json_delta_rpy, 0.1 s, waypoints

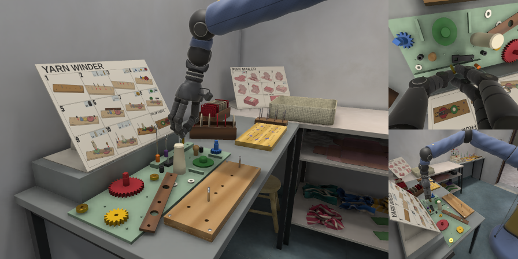R 695 -781 106, 18 15 -97, 31 93 20, 0, tips 0 -9 176, 15 11 178, -15 4 175. Base. Camera 320 -13 373, 38 -88 -29, -92 -39 0

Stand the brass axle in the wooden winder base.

{"arm": {"position": {"x": -51.8, "y": 44.1, "z": 16.5}, "rotation": {"roll": 0.1, "pitch": 0.3, "yaw": 0.1}, "thumb": {"thumb_x": 0.0, "thumb_y": 9.5, "thumb_z": -4.5}, "index": {"index_x": 0.0, "index_y": -10.9, "index_z": -4.7}, "middle": {"middle_x": 0.0, "middle_y": -2.6, "middle_z": -1.5}}, "base": {"forward": -0.3, "left": -0.4, "turn_left": 0.0}}
